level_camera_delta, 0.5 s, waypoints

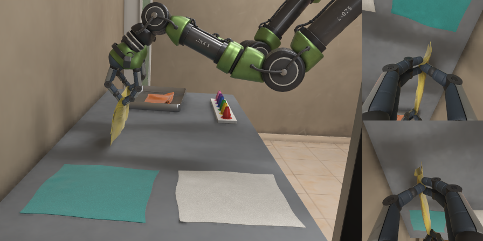R -156 232 1166, -8 100 0, 100 8 -1, 0, tips 0 -4 140, 12 6 144, -12 6 144. L -150 232 973, -8 100 0, -99 -8 -8, 0, tips 0 4 141, 12 -7 144, -12 -7 144. Base. Camera 397, 1 28 96, 100 -5 0

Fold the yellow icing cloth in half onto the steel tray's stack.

R478475492500501505500t500517489i500484493m500485492 L478474492500500505500t500482490i500516492m500518491 B500500500
